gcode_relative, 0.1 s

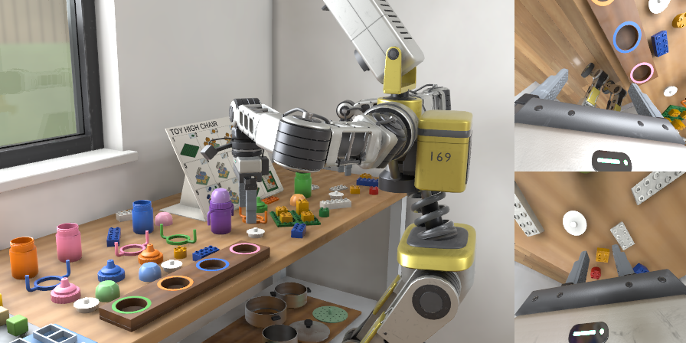R 285 -518 82, 0 1 -100, 63 -78 0, 43. L 310 290 173, 0 0 -100, 50 -87 0, 110. Base. Camera -157 1414 545, 36 -90 -23, -93 -37 0

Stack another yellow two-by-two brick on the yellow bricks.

T1 G91 G1 X-3.2 Y-23.2 Z-1.0 A-0.1 B-0.1 C3.4 S45.9
